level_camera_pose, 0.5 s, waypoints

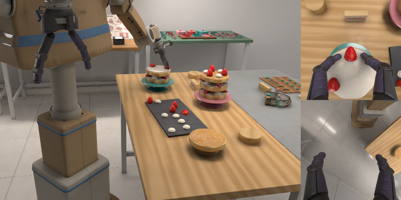R -204 222 678, 0 100 0, 61 0 79, 126, tips 0 -74 146, 0 74 147. L 116 521 1747, 38 92 8, 22 0 -97, 50, tips 0 34 146, 0 -33 147. Base. Camera 1522, 1 40 92, 100 -3 0
R449555420500600500561500579126t500500500i500500500 L529630687538592508522500403050t500500500i500500500 B500500500

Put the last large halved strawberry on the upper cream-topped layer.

L529625686538592508522500403050t500501500i500498500
